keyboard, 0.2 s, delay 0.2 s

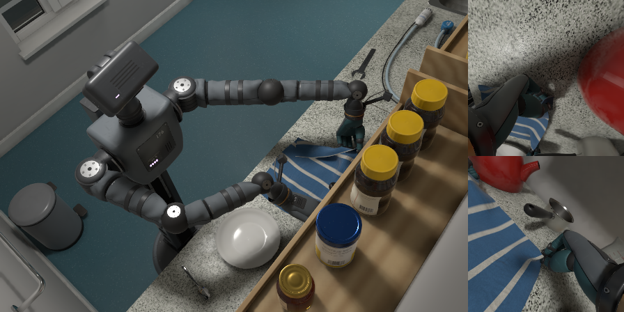R 75 1177 565, 18 98 -2, 91 -17 -38, 0, tips 16 46 124, 23 52 126, 6 44 124, -13 47 121, -28 49 110. L 244 1162 764, 7 54 -84, 19 -83 -52, 0, tips 15 -39 125, 21 -47 125, 4 -49 126, -12 -47 122, -27 -49 110. Camera 2136, -11 82 56, 99 14 0

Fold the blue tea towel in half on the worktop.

L> w1
